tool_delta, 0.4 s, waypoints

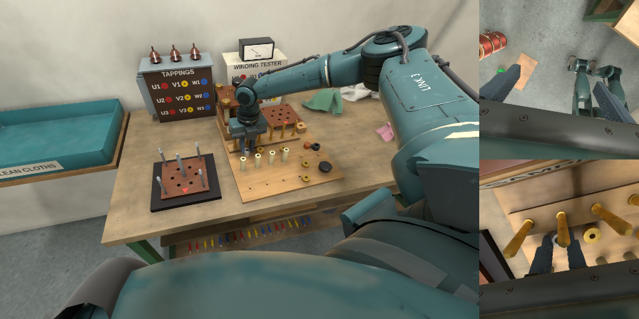R 25 477 486, 0 100 0, 96 0 28, 21. L -468 201 1, 0 100 0, 87 0 50, 110. Base. Head -30 48. Camera 514, 0 74 67, 100 0 0

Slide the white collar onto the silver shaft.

R493488460501499500479 L500500500 B500500500
